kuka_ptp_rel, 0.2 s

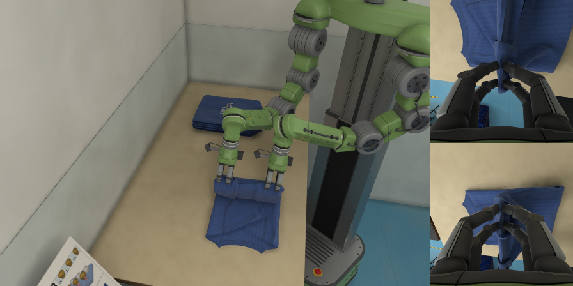R joints -4 -5 47 72 132 132 -81, 542 -161 160, 17 2 -99, -79 -60 -15, 0, tips 19 -8 146, 18 8 146, -18 8 147, -18 -8 147. L joints -35 -24 70 63 127 129 -156, 433 -17 160, 17 2 -99, -79 -60 -15, 2, tips 19 9 146, 18 -10 146, -18 -10 146, -18 9 145. Torso joints 775. Base. Camera 1266 577 1130, -53 -58 -61, -74 67 1

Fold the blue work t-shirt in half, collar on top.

R: PTP_REL {A1 -0.55, A2 3.97, A3 -3.93, A4 -2.92, A5 2.96, A6 -3.46, A7 3.07}
R: GRIP(0.5)
L: PTP_REL {A1 2.05, A2 2.71, A3 -2.73, A4 -2.36, A5 1.74, A6 -2.32, A7 -0.30}
L: GRIP(0.0)
